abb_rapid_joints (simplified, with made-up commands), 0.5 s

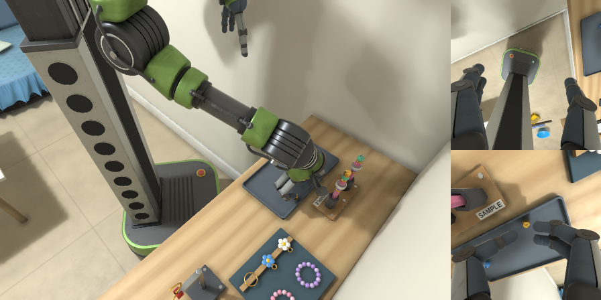R joints 32 -4 75 39 -49 112, 420 -375 37, 0 0 -100, -97 -26 0, 21, tips 0 -20 129, 12 19 131, -12 18 131. L joints -29 -19 125 30 -78 130, 318 23 255, 2 -2 -100, 18 -98 2, 126, tips 0 75 145, 12 -74 147, -12 -74 147. Torso joints 842. Base. Camera 202 -733 669, 6 64 -77, 99 -13 -3
T_ROB_R: MoveAbsJ [32.4,-4.3,75.5,39.0,-48.7,112.2], v10, fine, tool0;
T_ROB_R: g_MoveTo 21.1;
T_ROB_R: Set_thumb [0.0,-19.9,129.4];
T_ROB_R: Set_index [11.5,18.5,130.6];
T_ROB_R: Set_middle [-11.5,18.1,130.8];
T_ROB_L: MoveAbsJ [-29.4,-19.2,125.5,30.5,-78.2,130.5], v10, fine, tool0;
T_ROB_L: g_MoveTo 126.1;
T_ROB_L: Set_thumb [0.0,75.2,145.4];
T_ROB_L: Set_index [11.5,-74.1,146.5];
T_ROB_L: Set_middle [-11.5,-74.1,146.5];
Set_torso [842.4];
Set_base [0.0,0.0,0.0];

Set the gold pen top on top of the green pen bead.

T_ROB_R: MoveAbsJ [32.2,-2.3,69.0,41.5,-45.2,108.6], v60, fine, tool0;
T_ROB_R: g_MoveTo 20.7;
T_ROB_R: Set_index [11.5,17.8,130.5];
T_ROB_R: Set_middle [-11.5,18.6,130.7];
